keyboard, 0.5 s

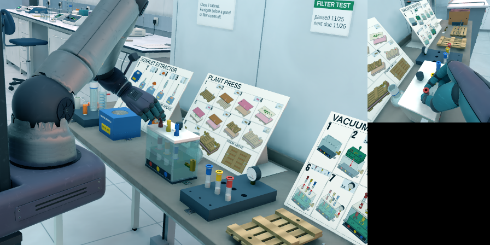R -50 383 1299, 53 75 40, 63 -3 -78, 2, tips 15 35 124, 16 59 125, 7 45 63, -10 43 56, -22 41 51. Base. Camera 1340, 2 29 96, 100 -7 0

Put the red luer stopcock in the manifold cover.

> f1 z10 thumb 0 -13 2 index -2 13 2 middle 0 -2 3 ring 0 0 3 little 0 -1 2
